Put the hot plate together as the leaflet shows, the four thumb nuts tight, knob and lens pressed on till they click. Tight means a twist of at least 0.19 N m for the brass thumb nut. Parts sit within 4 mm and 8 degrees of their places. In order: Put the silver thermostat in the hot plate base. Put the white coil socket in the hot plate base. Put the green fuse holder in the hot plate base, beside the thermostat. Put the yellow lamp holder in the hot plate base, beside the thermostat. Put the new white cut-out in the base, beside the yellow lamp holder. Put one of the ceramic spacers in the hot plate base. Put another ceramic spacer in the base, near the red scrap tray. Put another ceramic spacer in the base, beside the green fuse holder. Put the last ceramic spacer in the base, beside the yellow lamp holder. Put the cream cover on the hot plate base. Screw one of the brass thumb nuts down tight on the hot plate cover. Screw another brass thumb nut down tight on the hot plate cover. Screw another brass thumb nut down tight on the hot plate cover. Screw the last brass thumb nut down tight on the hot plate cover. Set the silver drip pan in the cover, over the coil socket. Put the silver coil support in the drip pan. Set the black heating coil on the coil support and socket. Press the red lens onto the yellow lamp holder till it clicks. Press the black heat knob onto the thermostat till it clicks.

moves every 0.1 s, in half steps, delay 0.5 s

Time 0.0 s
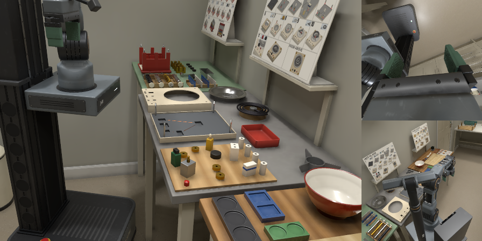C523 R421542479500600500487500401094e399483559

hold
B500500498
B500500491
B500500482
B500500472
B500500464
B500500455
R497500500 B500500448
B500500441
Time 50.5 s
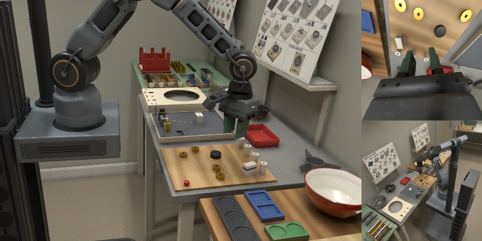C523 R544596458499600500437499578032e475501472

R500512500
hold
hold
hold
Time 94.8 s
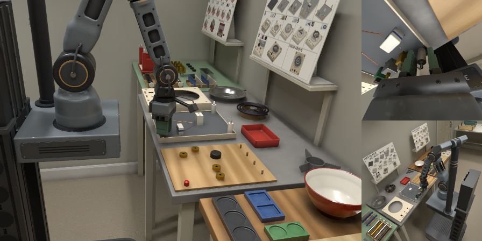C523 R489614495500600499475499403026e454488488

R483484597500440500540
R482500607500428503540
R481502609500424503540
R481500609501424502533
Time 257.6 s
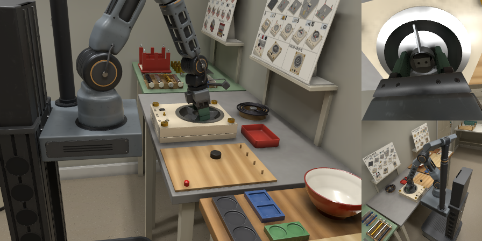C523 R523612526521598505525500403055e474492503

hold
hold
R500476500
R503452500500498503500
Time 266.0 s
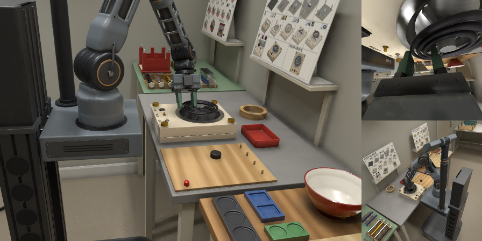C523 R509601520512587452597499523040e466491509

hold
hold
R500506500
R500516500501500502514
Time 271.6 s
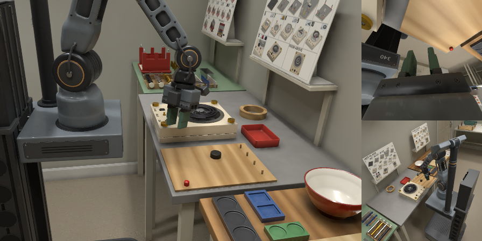C523 R500596466489598485581500442028e449486480

R512512423505534489500
R512534426503526490500
R510554434501516494500
R506560459500508497500
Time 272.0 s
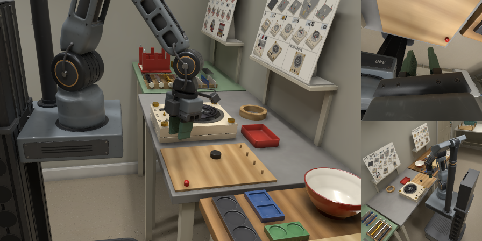C523 R502597451493600494563500423028e451487474

R501552484
R499538498
R501524502
R501512502
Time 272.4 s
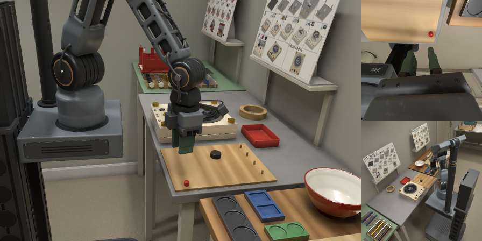C523 R504600435499600500543500410028e455490466

hold
hold
hold
hold
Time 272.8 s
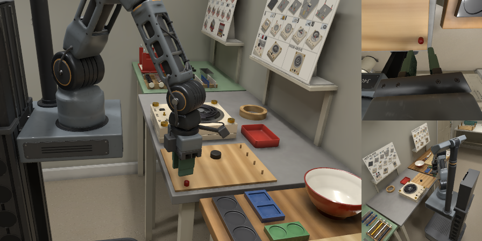C523 R505610430500600500540500408028e462495459

R507518503
R513536505
R516542506
R511534505
R504520502
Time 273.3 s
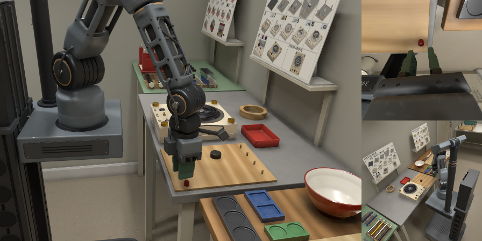C523 R505612430500600500540500408028e463495458

hold
hold
R500500500498500501472
hold
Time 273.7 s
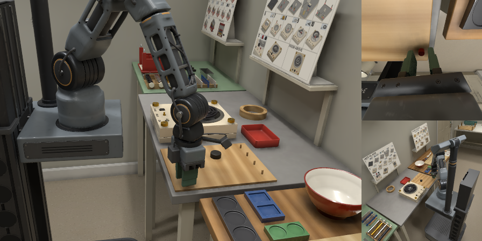C523 R508619431500600500540500408028e467499456

hold
hold
hold
hold
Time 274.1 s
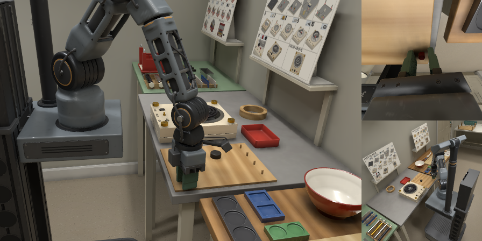C523 R508620431500600500540500408028e469500456

hold
hold
hold
hold
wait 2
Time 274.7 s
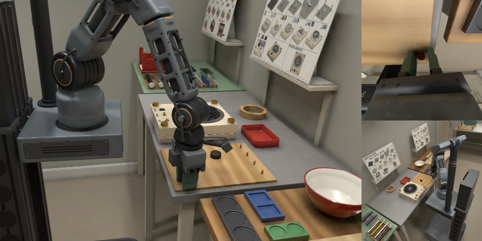C523 R508620431500600499540499408028e469501456

R500494500
R500484500
R500468500
R499452506500498500500
R494434523500492500500
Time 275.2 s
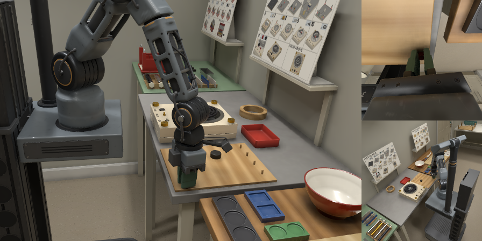C523 R508620431500600499540499408013e469500456

R491424546500486500500
R484434572500476500500
R479458593501468502500
R477478604501466502500
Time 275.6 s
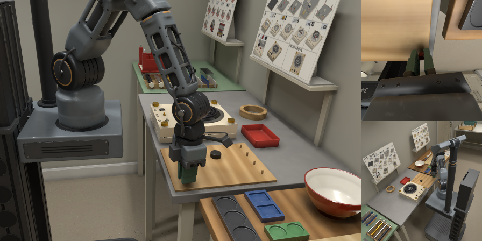C523 R508616431500600499540499408013e467499457

R477490607503466500500
R477498607503464500500
R477500607501464502500
R475502608501466502500
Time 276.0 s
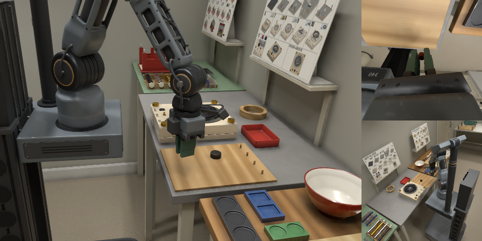C523 R505602442500600499552499415013e457490466

R474502609502466499500
R475500608502464499500
R475500608501464502500
R477502604501468502500
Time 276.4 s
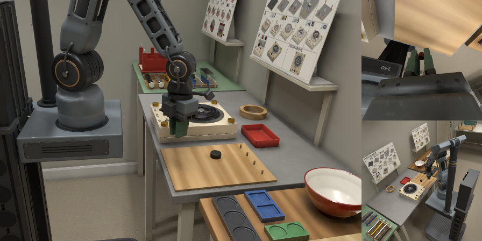C523 R501600464500600499572499430013e449486476

R479502595503472500500
R483506573503482500500
R488512550503490500500
R496518525
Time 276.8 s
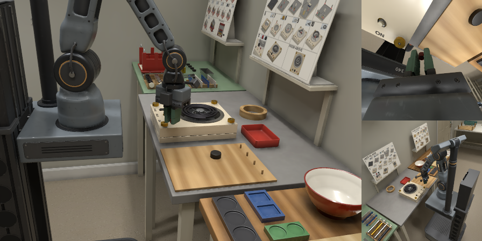C523 R495600486501600498587499451013e444484483

R499518508
R498512501
hold
hold
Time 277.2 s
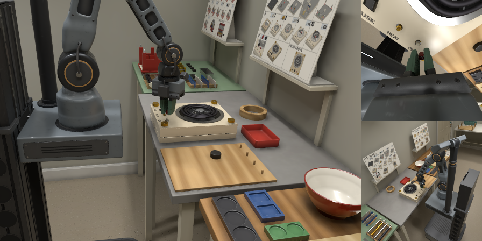C523 R491601504500600498594499466013e443484487

hold
hold
R503506500498500501500
R504514499
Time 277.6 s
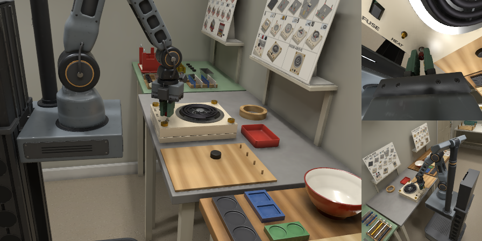C523 R491604506500600499594500467013e446485489

R504516499
R502514499
hold
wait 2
R498504501
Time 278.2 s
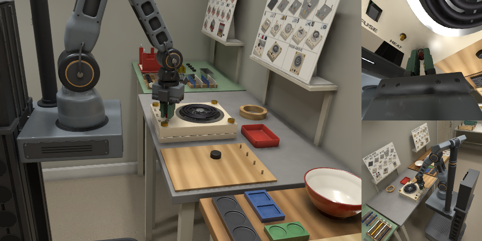C523 R492606506500600499594500467013e448486490

R500508500
R500508500
R500508500
hold
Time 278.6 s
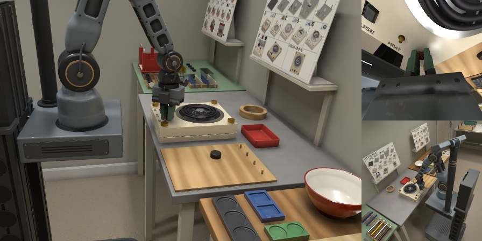C523 R492607506500600499594500467013e449486491

hold
R500504500
R500500500500500500515
R500500500500500500510
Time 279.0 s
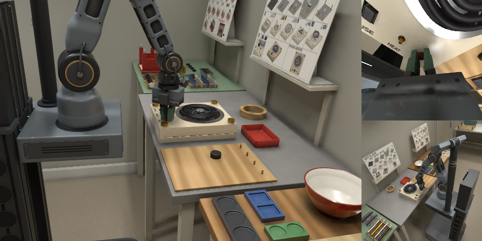C523 R491608506500600499594500467013e450487491

hold
hold
hold
hold
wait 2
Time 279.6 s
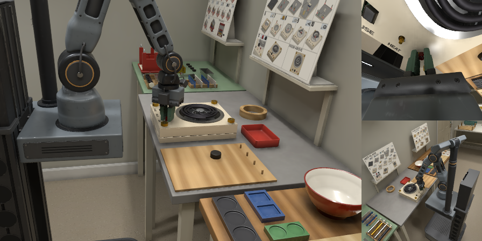C523 R491608506500600499594500467017e450487491

R500488500
R503474498500500500525
R510464490500502500500
R521462478500506500500
R543470457500516500500
R560484439500524500500
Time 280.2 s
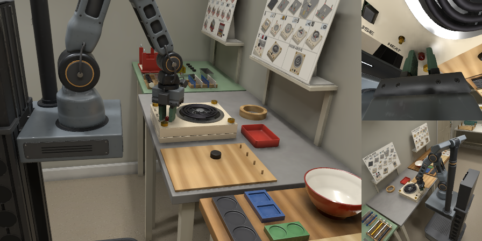C523 R491608506500600499594500467023e450487491

R570496429500528500500
R570502426500528500500
R570502426500528500500
R570502426499528498500
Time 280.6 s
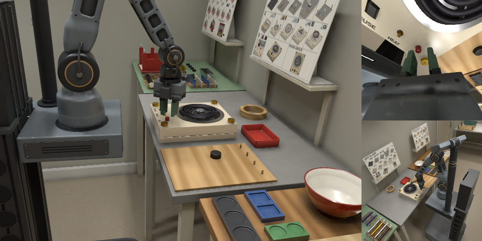C523 R494601504500600499594500465031e445485488

R572504428499530498500
R570510429499528498500
R561526438499520498500
R548542450499514498500
